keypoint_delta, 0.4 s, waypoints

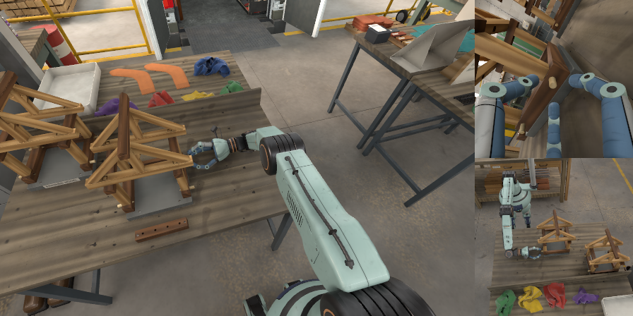R -180 700 539, -95 9 -28, 9 100 2, 48, tips 0 -32 147, 28 16 146, -27 16 146. Base. Head -17 53. Camera 1526, 0 80 61, 100 0 0

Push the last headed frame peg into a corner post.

R537486511500493500499502500t500500500i500500500m499500500 B500500500
